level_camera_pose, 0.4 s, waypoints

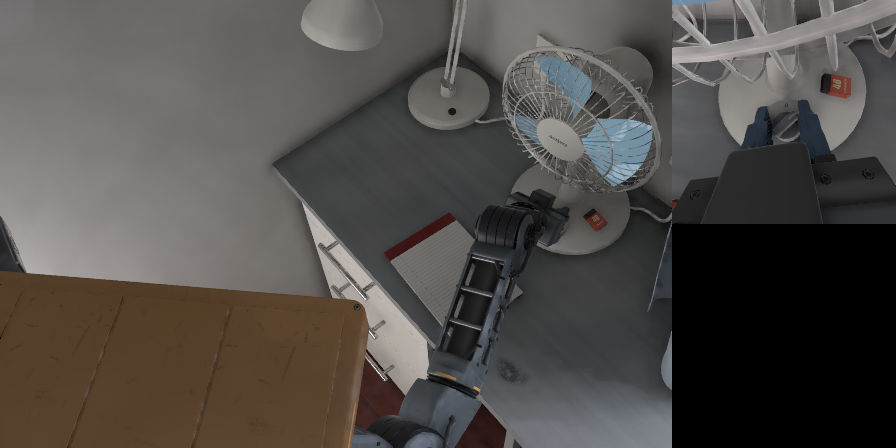R 229 1033 695, 47 66 58, 78 0 -62, 31. Camera 1092, -12 82 56, 99 15 0
R557758424547566558578500438031

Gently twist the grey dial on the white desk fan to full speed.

R557759424562567541555500417029
